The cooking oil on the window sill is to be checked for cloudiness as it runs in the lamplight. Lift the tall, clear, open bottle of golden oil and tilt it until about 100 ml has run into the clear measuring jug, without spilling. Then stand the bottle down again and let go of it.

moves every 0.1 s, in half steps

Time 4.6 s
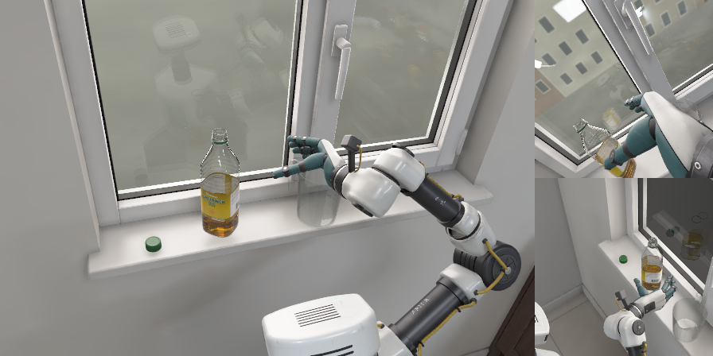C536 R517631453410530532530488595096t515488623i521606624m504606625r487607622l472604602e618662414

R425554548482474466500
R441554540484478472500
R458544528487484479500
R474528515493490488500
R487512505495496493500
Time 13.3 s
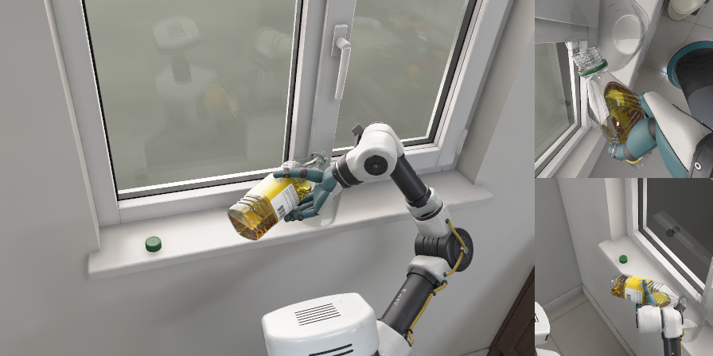C536 R516649448402514511515598512076t516506624i521598626m504597625r487593622l472594607e607675434

R500494496
hold
hold
R500494496498500501500
hold
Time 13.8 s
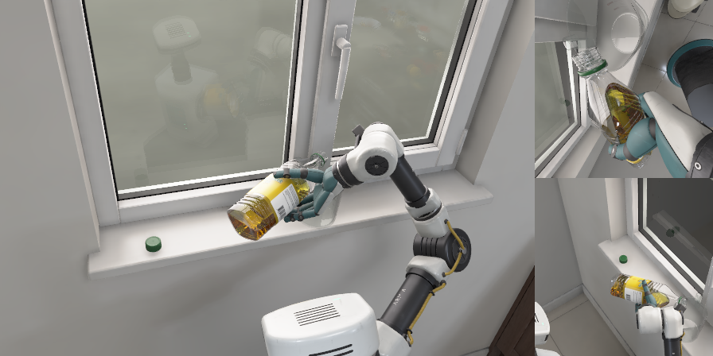C536 R516649447402513511515598511076t516506624i521598625m504597625r487593622l472594607e607676434

R501492497497500503500
R501490497493498505500
R501486497490498508500t500521499i500487502
R501486497490498508500
R501482497489498511500
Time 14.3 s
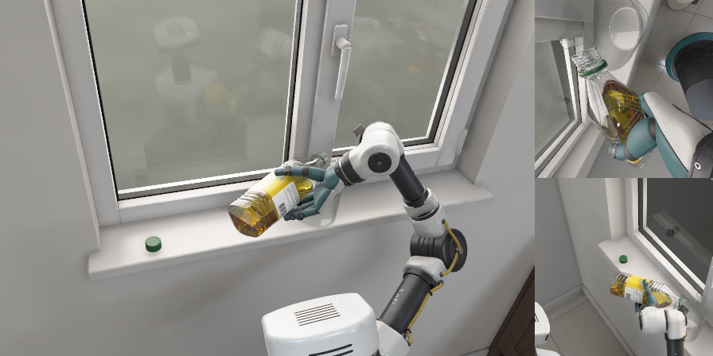C536 R516647448401510509510599506076t515506624i521598626m504597625r487593622l472594607e606678436

R501482497489496509500
R502480499487496510500t502525498i500485502r500497500l501497501
R502482499489496509500
R504484498489498511500
R501486497490498508500
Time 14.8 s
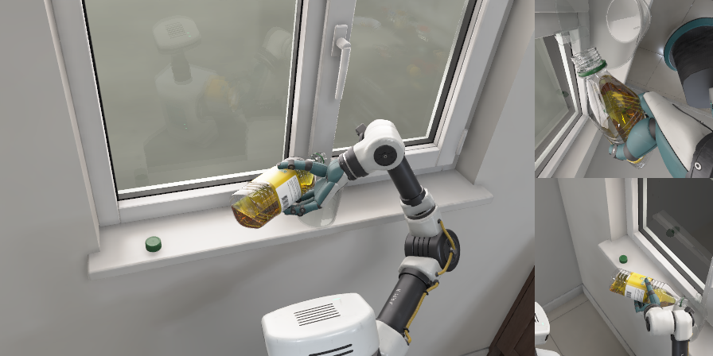C536 R516644448400503506503600497076t515507624i521598626m504597625r487594622l473591608e604681439

R501488497492500508500
R501488497493500505500
hold
R501492497499500503500
hold
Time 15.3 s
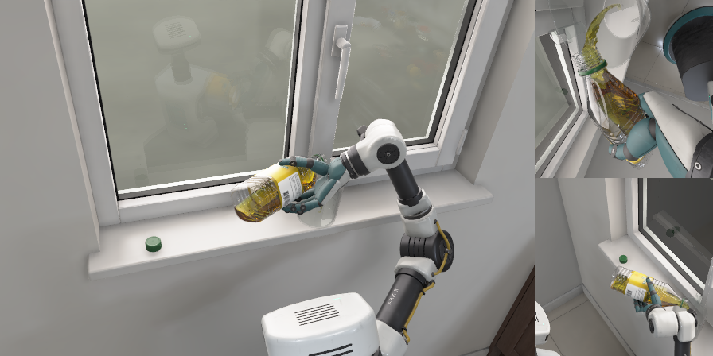C536 R517643448400499506499600492076t516507624i521598626m504597625r487593622l473591608e602683441

hold
hold
hold
hold
hold
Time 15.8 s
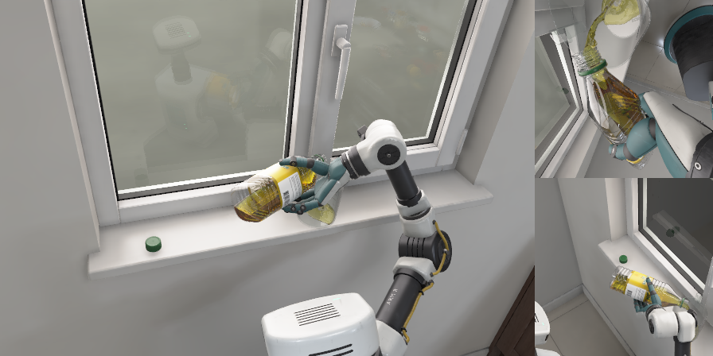C536 R517643448400499506498600492076t516507624i521598626m504597625r487593622l473591608e602684441

hold
hold
hold
hold
hold
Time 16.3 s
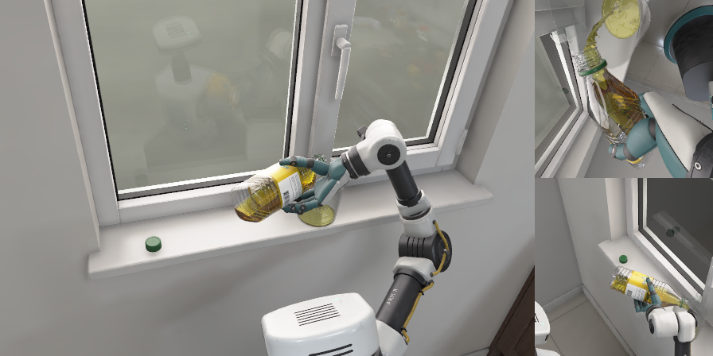C536 R517643448400499506498600492076t516507624i521598626m504597625r487593622l473591608e602684441

hold
hold
hold
hold
hold
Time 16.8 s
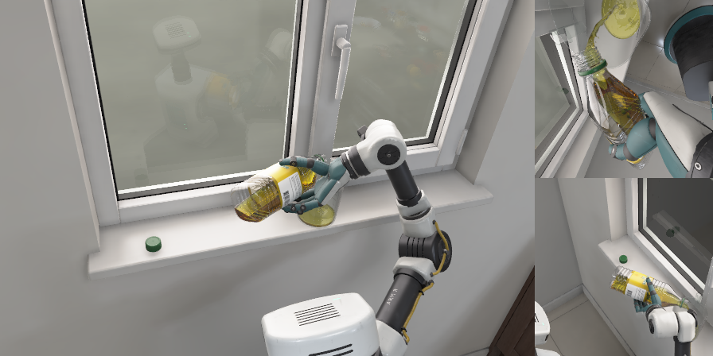C536 R517643448400499506498600492076t516507624i521598626m504597625r487593622l473591608e602683441

hold
hold
hold
hold
hold
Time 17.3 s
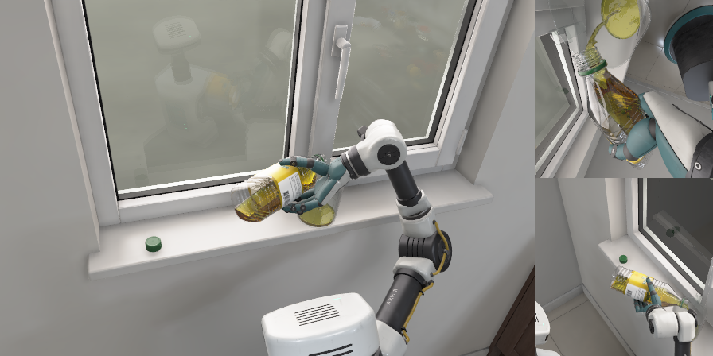C536 R517643448400499506498600492076t516507624i521598626m504597625r487593622l473591608e602683441

hold
hold
hold
hold
hold
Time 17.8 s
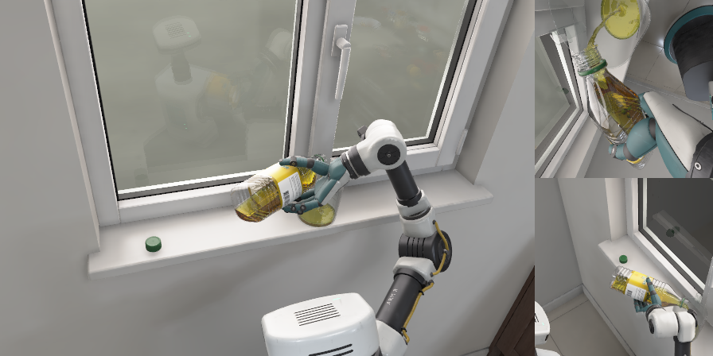C536 R517643448400499506498600492076t516507624i521598626m504597625r487593622l473591608e602683441

hold
hold
hold
hold
hold
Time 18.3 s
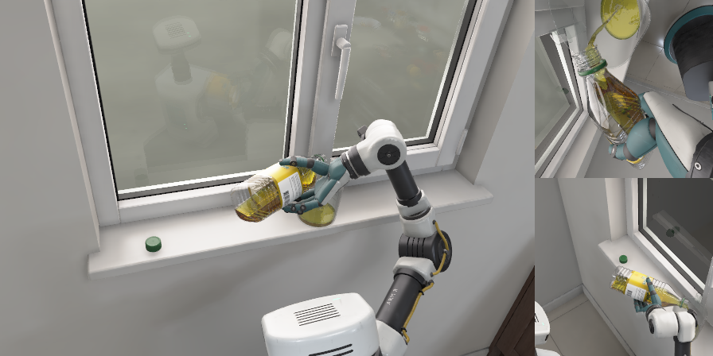C536 R517643448400499506498600492076t516507624i521598626m504597625r487593622l473591608e602683441

R498498496505500496500
R498502494511500489500
R498506494515500485500
R500510494518500486500
R500510496516500487500
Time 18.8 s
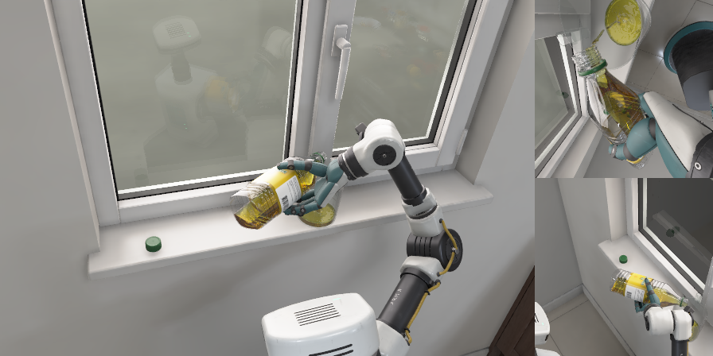C536 R516645448400506506506600501076t516507624i521598626m504597625r487593622l473591608e605679437

R500508496514500488500
R499504498511500489500
R500502496508500494500
hold
hold
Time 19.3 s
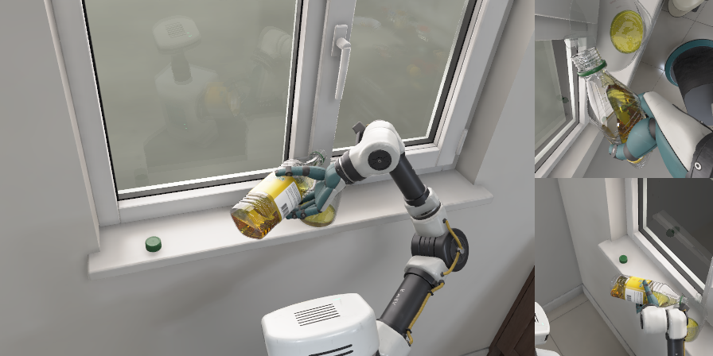C536 R517648448401513507513599510076t515507624i521598626m504597625r487593622l473591608e606677435

hold
hold
hold
hold
hold
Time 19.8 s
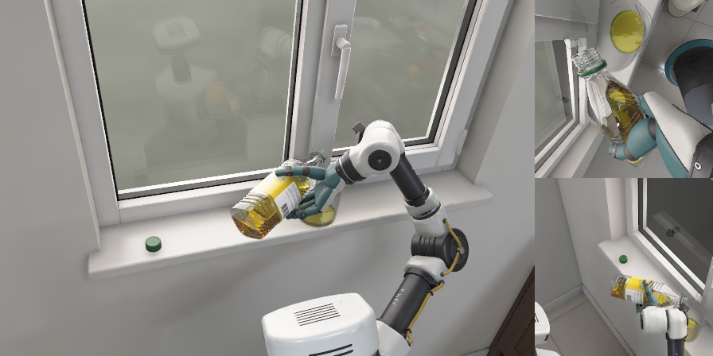C536 R517648448401513507513599510076t515507624i521598626m504597625r487593622l473591608e606677435

hold
hold
hold
R497494497501500497500
R496494500505500496500
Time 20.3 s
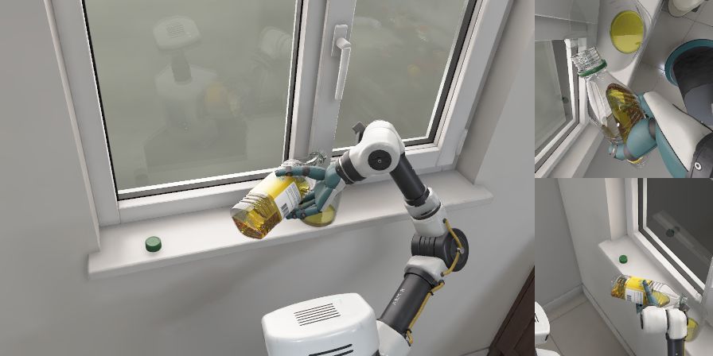C536 R516648448401513507514599510076t515507624i521598626m504597625r487593622l473591608e607676435

R492492501511498491500
R488494503517496489500
R479494507524494484500
R473494509527492480500
R468494511530490479500
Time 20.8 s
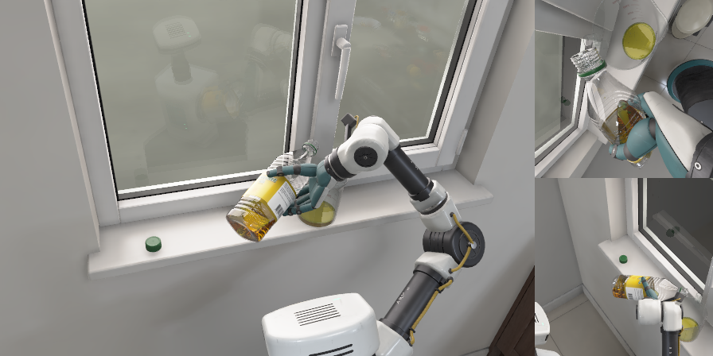C536 R512648450403524506524593526076t515507624i521598626m504597625r487594621l473591608e609664427

R467494514530486479500
R465496514531484481500
R463498515531484481500
R463498515532484483500
R463498515533484484500
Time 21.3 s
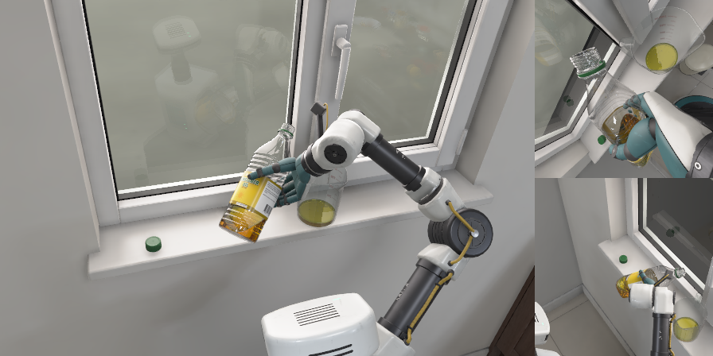C536 R503649454408539502534577554076t514507624i521598626m504597625r487594621l473591608e604649420

R463500515533482484500
R463502515531482487500
R463500515531482487500
R463500515532480489500
R464500513532480489500
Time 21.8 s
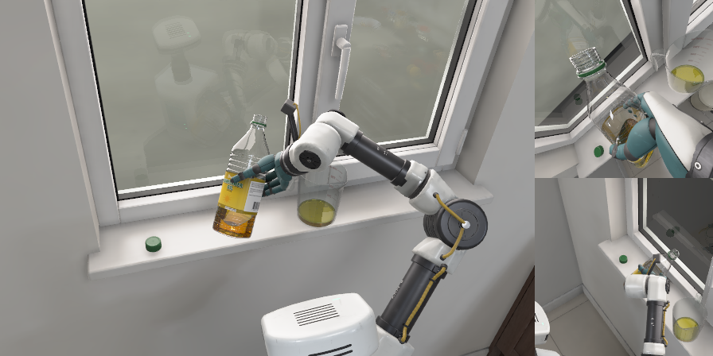C536 R494650458413550500532554578076t514507624i521598626m504597625r487594621l473591608e598642417

R466502512533478491500
R470502512534478493500
R472504511533478495500t504525498i499485501
R474504511533478495500
R473504509533478495500
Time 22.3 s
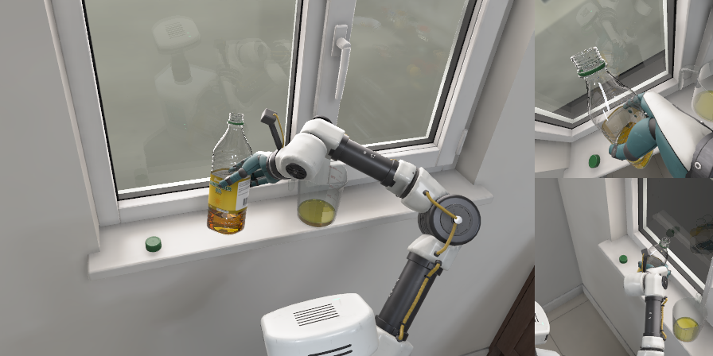C536 R486653462417555499517527595076t515507624i521597625m503597625r487593622l473591608e595641418

R477502507533476497500
R480504504532476498500
R486510503528480499500
R490518502522484502500t501525498r500497500
R496526500513490501500
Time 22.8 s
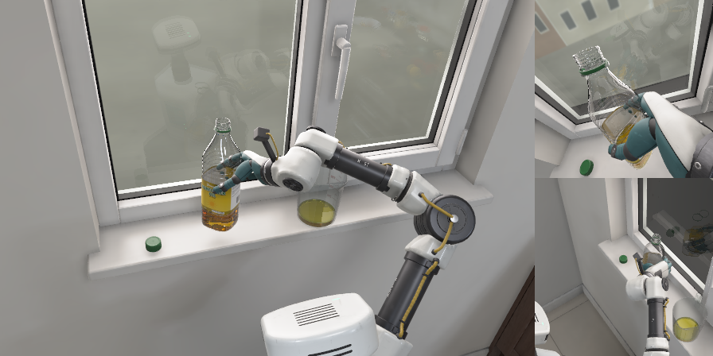C536 R481656464418557498500503600076t516506624i520597625m503597625r487593622l473591608e596647424

R499526498
R501518497
R500508496
hold
Rt500525498i501486502r500497500
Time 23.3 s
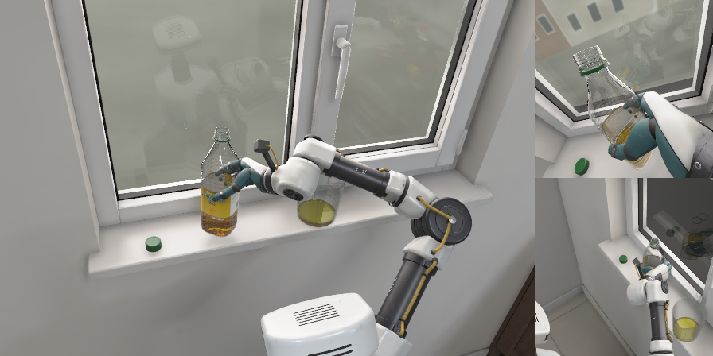C536 R481661464418557498498500600076t516506624i520597625m503597625r487593621l473591608e597651427

hold
hold
R500498496t499513500i500493501m500494500r500498500
Rt499500500i499500500m499500500r500500501
Rt500498500i499502500m500502500r500502500l500502499
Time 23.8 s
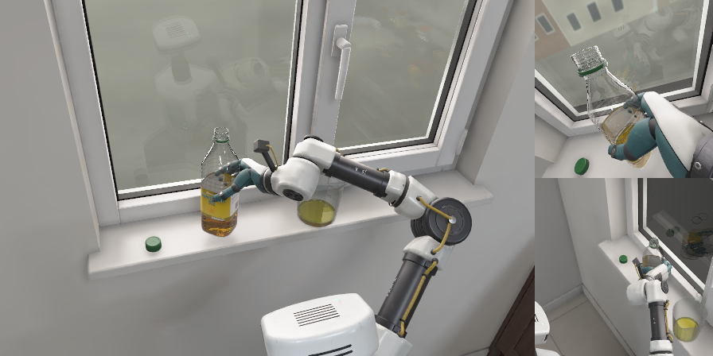C536 R481661464418557498498500600078t516505624i521598625m504597625r487593621l473591608e597651427

R501498497t500497500i500504500m500504500r500504500l500504498
Rt500488500i500507499m500509500r500507499l500512495
Rt499482498m500508500r500510500l499512494
Rm500505500
Rt499494498r500505500l500503499
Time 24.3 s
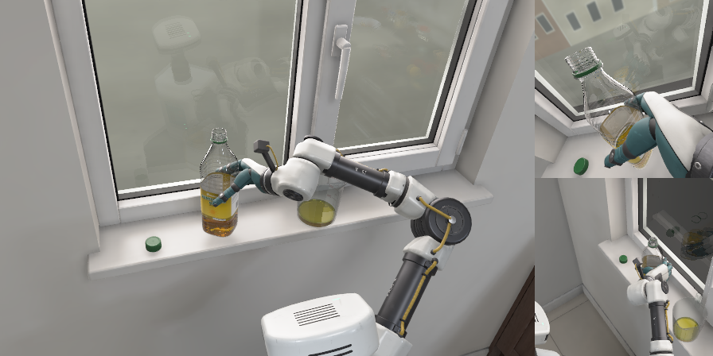C536 R481661464418557498498501600096t516488623i521606624m504607625r487604622l472604602e597651427

Rr500503500
Rt500502501
hold
hold
Ri500499500
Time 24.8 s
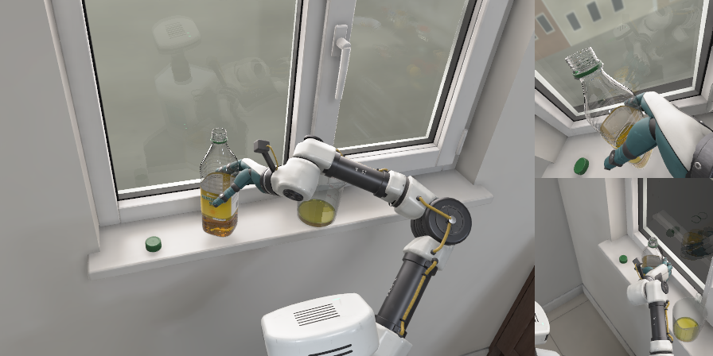C536 R481661464418557498498501600096t515488623i521606624m504607626r487607621l472604602e597651427

hold
hold
hold
hold
hold
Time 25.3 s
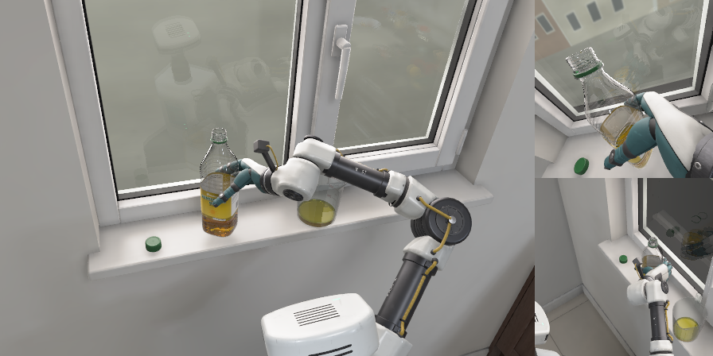C536 R481661464418557498498501600096t515488623i521605624m504607626r487607621l472604602e597651427

R505494496
R511492495
R524486496
R539480499
R556472499
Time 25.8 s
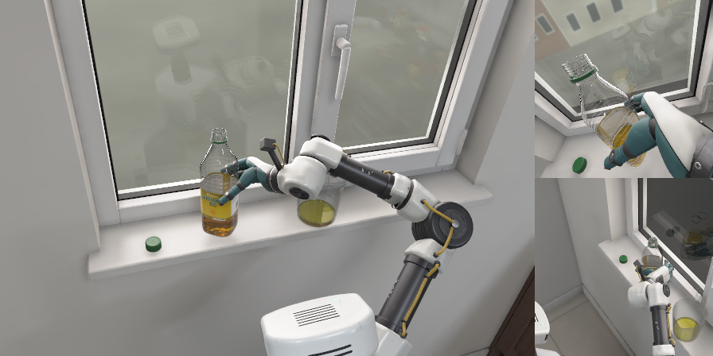C536 R485659464418557498498501600096t515488623i521605624m504607626r487607621l472604602e600656429

R570464497
R579456498
R583450496
R581444497
R576438497
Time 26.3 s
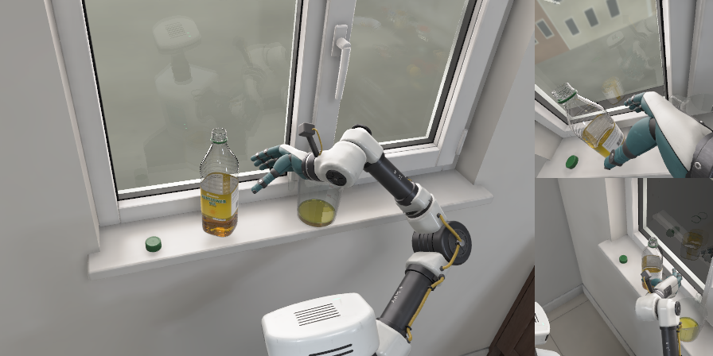C536 R504649465418557498498501600096t515488623i521605624m504607626r487607621l472604602e606672434

R570436497
R563438496
R548448495
R529464497
R513480499
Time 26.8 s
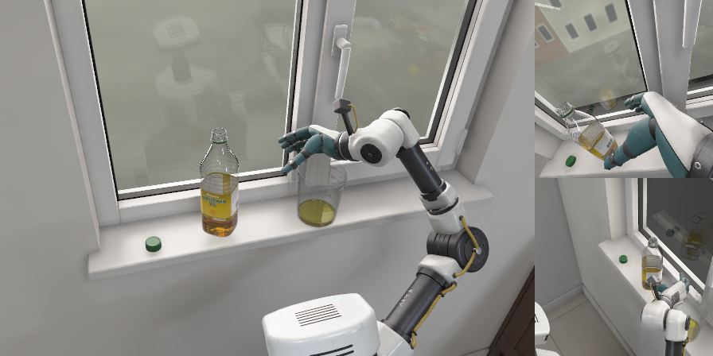C536 R518637465418557498498500600096t515488623i521605624m504607626r487607621l472604602e611667427

hold
hold
hold
hold
hold
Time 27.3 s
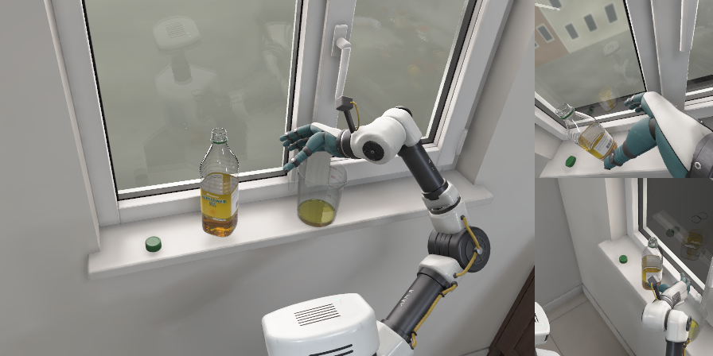C536 R519636465418557498498501600096t515488623i521605624m504607626r487607621l472604602e611667426

hold
hold
hold
hold
hold
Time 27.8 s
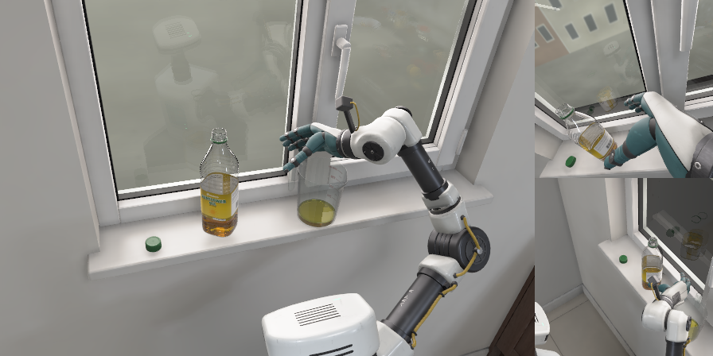C536 R519636465418557498498500600096t515488623i521605624m504607626r487607621l472604602e611667426

hold
hold
hold
hold
hold
